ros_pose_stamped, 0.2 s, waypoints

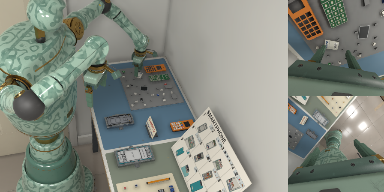R 347 -138 510, 0 0 -100, 0 -100 0, 110. L 296 570 50, 0 -6 -100, -2 -100 6, 64. Base. Camera 761 -1052 1465, -18 70 -69, 95 31 7
right_pose: {position: {x: 0.3473, y: -0.1379, z: 0.5097}, orientation: {x: 1.000, y: 0.001, z: -0.002, w: 0.001}}
right_gripper: {position: 0.1100}
left_pose: {position: {x: 0.2959, y: 0.5697, z: 0.0496}, orientation: {x: 0.999, y: -0.012, z: 0.001, w: 0.032}}
left_gripper: {position: 0.0645}
base: {forward: 0.0000, left: 0.0000, turn_left: 0.000}

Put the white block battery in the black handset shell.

right_pose: {position: {x: 0.3471, y: -0.1370, z: 0.5097}, orientation: {x: 1.000, y: 0.000, z: -0.001, w: 0.000}}
left_pose: {position: {x: 0.3011, y: 0.5798, z: 0.0498}, orientation: {x: 1.000, y: -0.005, z: 0.001, w: 0.009}}
base: {forward: 0.0001, left: 0.0003, turn_left: 0.000}
